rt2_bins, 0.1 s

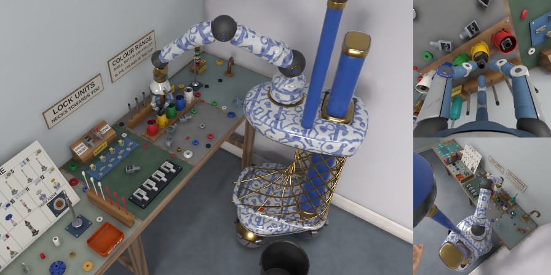R 595 160 131, 7 4 -100, 96 28 7, 27, tips 0 -20 147, 19 11 146, -19 11 147. Base. Camera -87 1408 1376, 24 -65 -72, -94 -34 0

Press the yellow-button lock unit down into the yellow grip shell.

0 128 128 128 128 128 128 225 128 129 128 127 128 128 129 127 128 128 128 128
